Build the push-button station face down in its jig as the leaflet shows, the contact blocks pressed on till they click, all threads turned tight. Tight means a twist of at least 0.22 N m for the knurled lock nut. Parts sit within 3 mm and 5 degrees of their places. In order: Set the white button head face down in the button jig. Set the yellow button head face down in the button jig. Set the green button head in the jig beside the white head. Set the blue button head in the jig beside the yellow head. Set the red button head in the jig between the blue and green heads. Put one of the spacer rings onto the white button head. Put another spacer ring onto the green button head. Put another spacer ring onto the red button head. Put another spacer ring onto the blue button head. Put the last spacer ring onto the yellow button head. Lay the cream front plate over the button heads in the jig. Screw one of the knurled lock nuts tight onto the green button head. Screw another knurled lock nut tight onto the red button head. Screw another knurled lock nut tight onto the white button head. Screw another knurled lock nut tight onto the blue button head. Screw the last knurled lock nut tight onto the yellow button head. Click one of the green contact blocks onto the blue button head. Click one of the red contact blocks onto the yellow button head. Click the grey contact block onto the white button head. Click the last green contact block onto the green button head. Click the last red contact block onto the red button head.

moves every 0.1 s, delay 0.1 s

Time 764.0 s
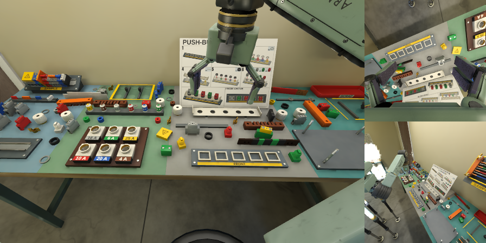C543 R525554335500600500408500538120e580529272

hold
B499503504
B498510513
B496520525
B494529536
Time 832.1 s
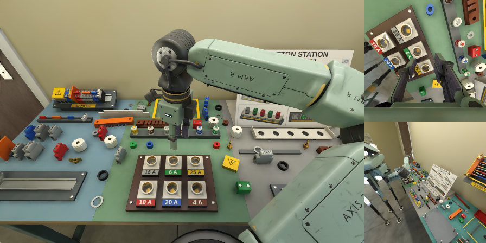C543 R494588331500600500542500591043e576539294

R441500470e459502544
R445500465500500500500e457498538
R447500461e452500537
R448501459e446503537
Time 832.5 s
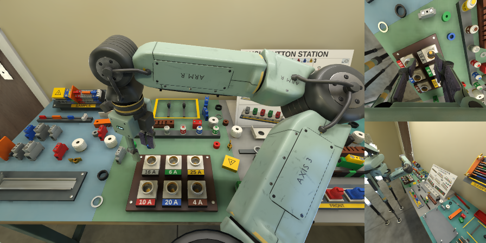C543 R470588320501600500542499591043e559539312

R450503459e443502532
R454509463e443505528
R460516469e448509523
R471520478e462509515
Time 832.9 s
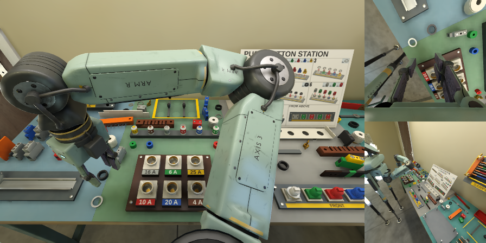C543 R449589304501600501542499591043e536539326

R484520488
R494515496
R499509499
R500504500
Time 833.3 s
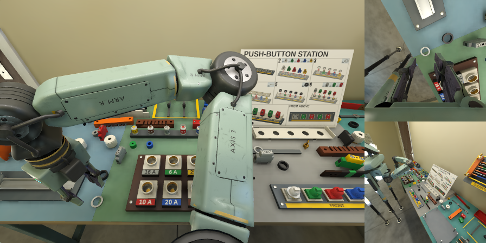C543 R441597297500600500542499591043e525542330

hold
hold
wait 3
R499505501500500500497
R498510502
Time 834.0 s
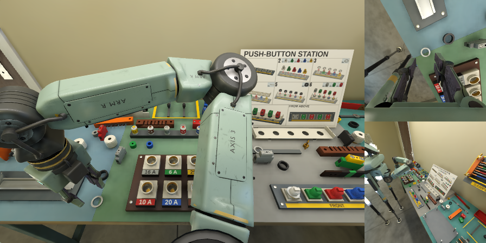C543 R441598297500600500542500591043e525542330

R498520502
R498528501
R499529500
R500524500
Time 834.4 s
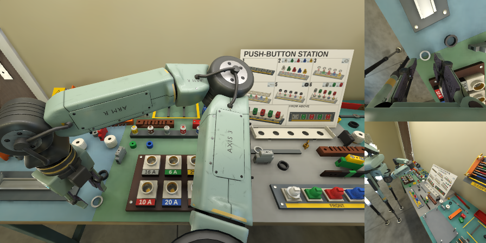C543 R440605298500600500542500591040e524545332

R500516501
R500512500
R500506500
R500502500500500500486
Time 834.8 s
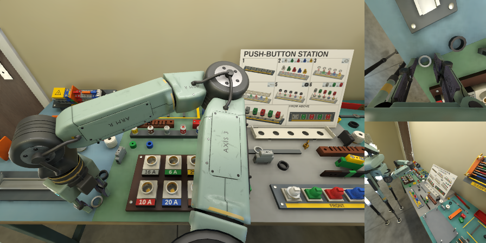C543 R440613298500600500542500591040e523548333

R500501500
hold
hold
hold
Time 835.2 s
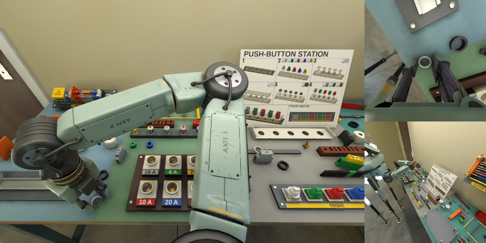C543 R440614298500600500542500591031e523548333

hold
R500501500500500500494
hold
hold
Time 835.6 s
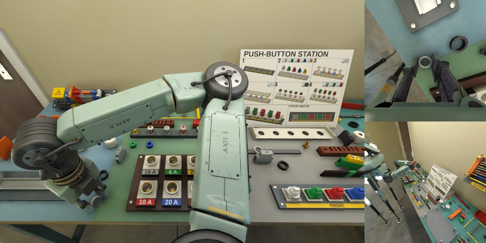C543 R440614298500600500542500591030e523548333

R500495500500500500490
R500486500
R500472500
R501461501e503488495
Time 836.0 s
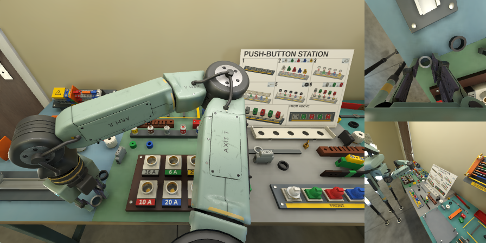C543 R440611298500600500542500591030e524547332

R505454504e508487493
R513456508e516490492
R528465518
R542477527
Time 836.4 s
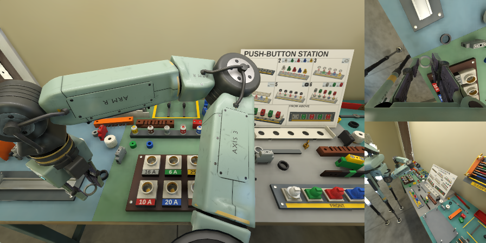C543 R442594300500600500542500591030e528542329

R551488533
R555495535
R555499535e558511471
R557500536e558499460
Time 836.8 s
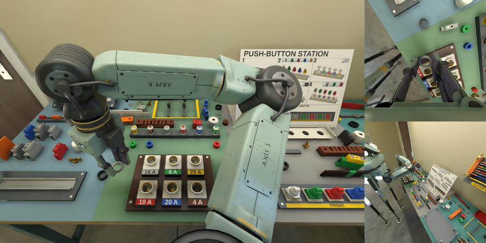C543 R461587311499600500542500591030e549548323

R558500535e554497456
R557501531e547496454
R559501527e542501454
R562500522e539497448
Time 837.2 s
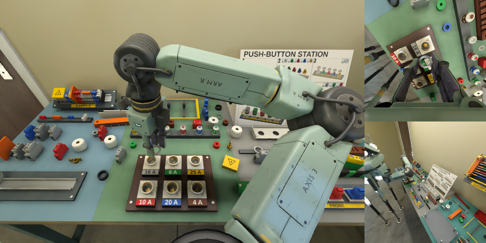C543 R484588325500600500542500591030e570548306

R563500515500500500500e534502449
R564500510e530497444
R565500503e527502444
R566500497e521496439
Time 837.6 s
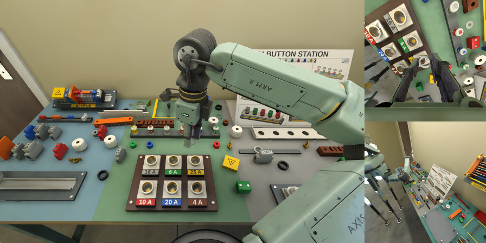C543 R510588332499600500542501591030e585549285

R563500490e518501440
R564500484e512496435
R561500479e509501437
R559500475e502496435
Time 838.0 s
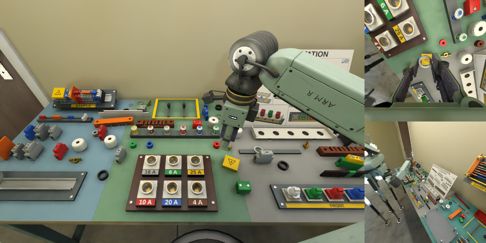C543 R537588328500600500542500591030e592549259

R559500472e499501438
R558500470500500500500e492495440
R558500471e492501446
R558501471e488498451
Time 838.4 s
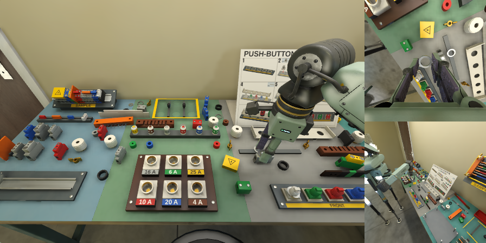C543 R560588317499600500542500591030e591548234

R558505471e488501458
R555510472e490506465
R545518477
R532526484e496511482
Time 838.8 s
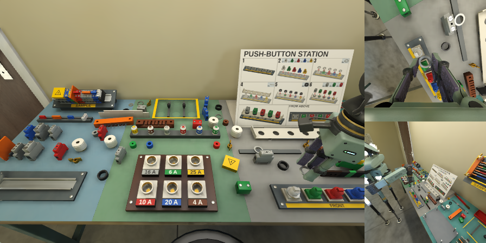C543 R584590304499600500542500591030e587549216

R518526492e494498488
R506519498e496495494
R500511500
R500506501
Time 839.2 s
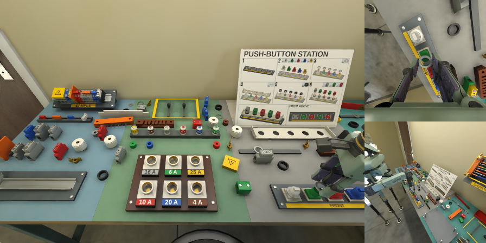C543 R593598300499600500542501591030e585551211

hold
hold
R499500500
hold
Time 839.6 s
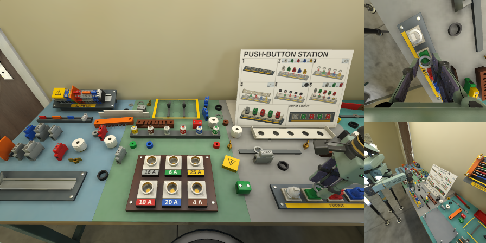C543 R593601300500600500542500591030e585552211

hold
hold
R500504500500500500505
R499508500
R499511500
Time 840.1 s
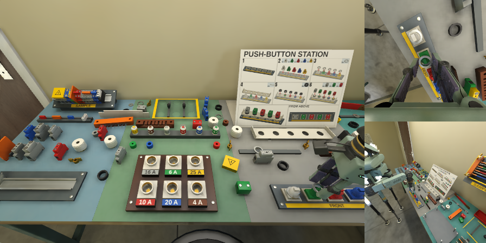C543 R593601300500600500542500591030e585552210

R499512500
R500512499
R500510500
R500505500
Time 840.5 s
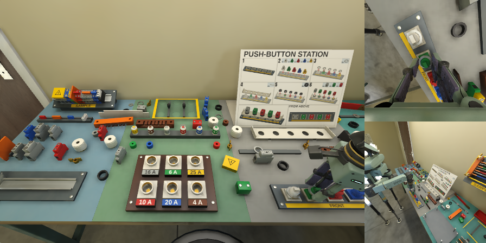C543 R593606300500600500542500591030e585554210

hold
hold
R500500500500500500510
R500500500500500500508
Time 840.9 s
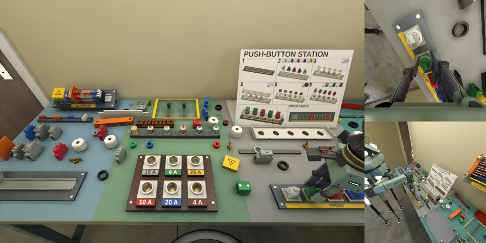C543 R593607300500600500542500591030e585555210

hold
hold
hold
R500495500
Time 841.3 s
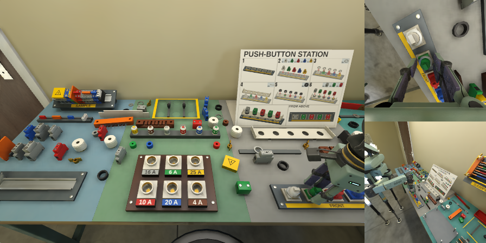C543 R593607300500600500542500591038e585555210

R500487500
R500474501
R497465502500498499500
R487462510500493499500
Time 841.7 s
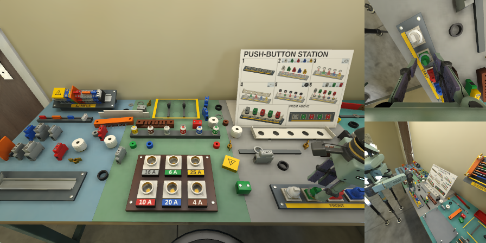C543 R593602300500600500542500591038e585553210

R475468519500488499500
R463478530500483498500
R454488535500479497500
R449494538500476497500
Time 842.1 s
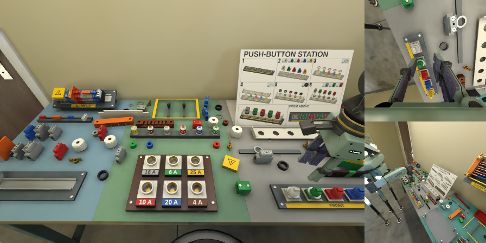C543 R581588309503600501524499597038e586546218

R450498538500476498500e506488547
R450500539501476498500
R451500539502476498500
R450500539502476498500
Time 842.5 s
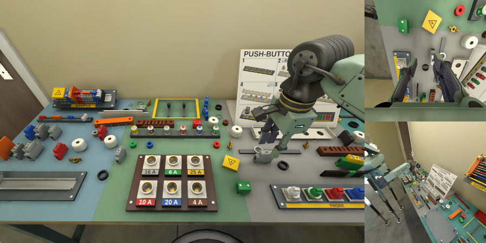C543 R563587323506600502494499600038e589540237

R450500539502476498500
R451500538502477498500e497507560
R450500539503476498500e494512563
R450500539503476499500
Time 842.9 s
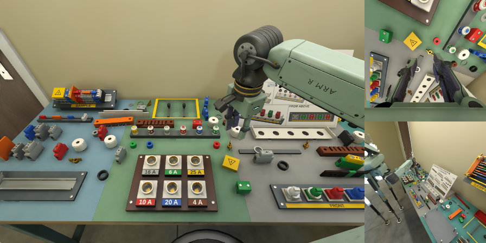C543 R541587341508599507457498590038e588539261

R450500539503476499500
R450499539503476499500
R450500539503476499500
R450500539503476499500
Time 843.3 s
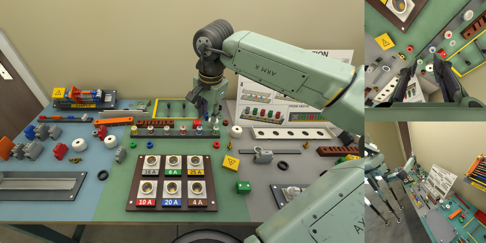C543 R520587357507599512429496570038e581541285

R450500539504476499500
R450499539504476500500
R451500539504477500500
R450500540504476500500
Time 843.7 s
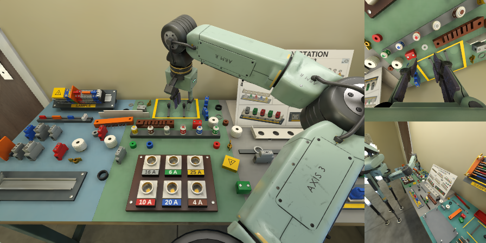C543 R499587373503598518410495542038e569542304

R451500539504476500500
R450499540504476501500
R451500539504476501500
R450501539504476501500
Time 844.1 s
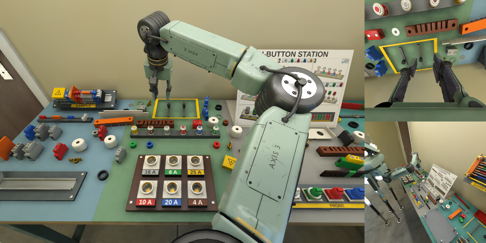C543 R481587387497598521401494514038e553545320

R452503539504477501500
R457507535503479502500
R466511529503483502500
R477510521503488501500
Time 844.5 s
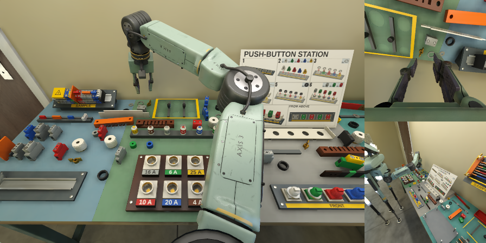C543 R460589403488597522403493478038e535550330

R486508514502492501500
R494504507
R498502504
R499501502501500500500
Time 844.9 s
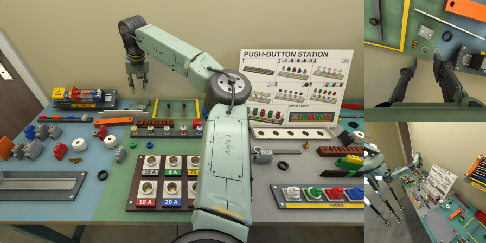C543 R454591408485596522405492469038e527553333

hold
R501500500
hold
hold
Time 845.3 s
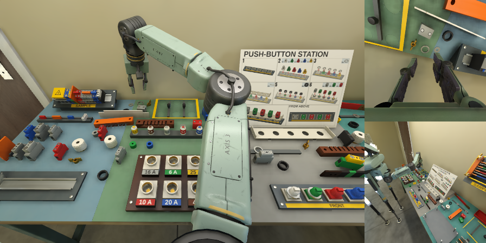C543 R454592409485596523405493469038e527553334

hold
R499505501501502501497
R499512503503504502500
R498522505504506502500
R497529507504507503500
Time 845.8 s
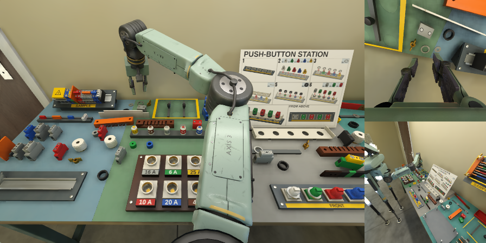C543 R454595410484595526404492472035e528554333

R495532509503505502500
R495532510
R495524508
R498517505
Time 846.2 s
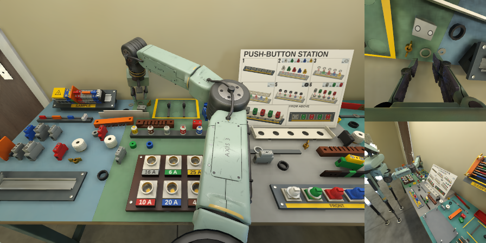C543 R452606413484594530403491477035e529560335

R499508503
R499504501
hold
hold
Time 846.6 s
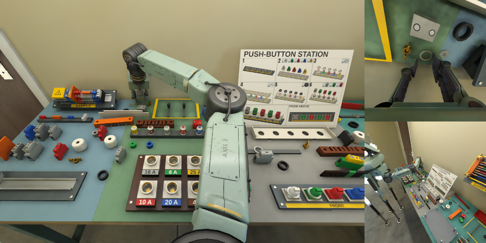C543 R451611414484594530403491477035e528562335

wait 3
R499501501
R498503501
R498504501
R499504501
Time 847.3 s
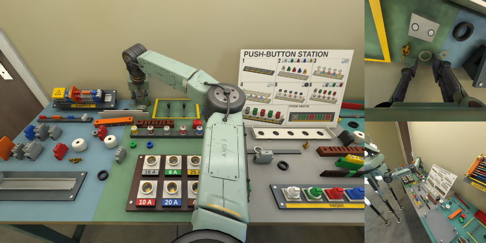C543 R451612414484594530403491477035e528563335

R500503501
hold
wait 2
R500500500500500500491
R500501500
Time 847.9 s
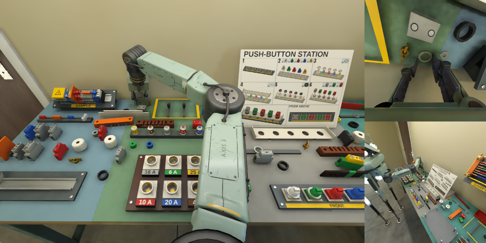C543 R451613415484594530403491477035e527563336

hold
hold
hold
hold
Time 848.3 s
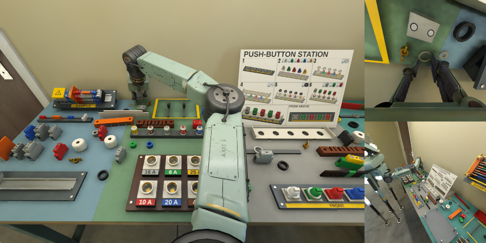C543 R450612415484594531403491477029e527563336

R500496500500500500490
R500488500500500500490
R500473500500500500490
R501460500500500500482
